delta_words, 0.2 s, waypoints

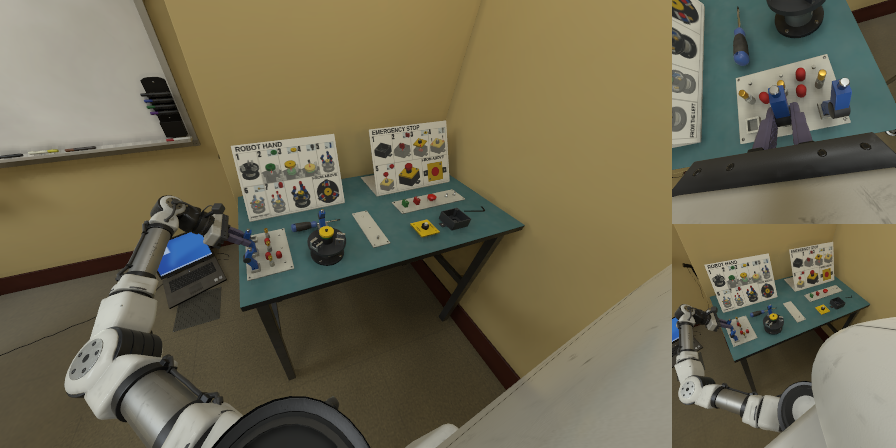R -295 521 524, 67 71 22, 31 0 -95, 19. Base. Head -26 41. Camera 1451, 0 65 76, 100 0 0

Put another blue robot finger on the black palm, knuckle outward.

R right 10 up 30 tipaway 7 cw 3 tipleft 3 close 19 B500500500 E501500
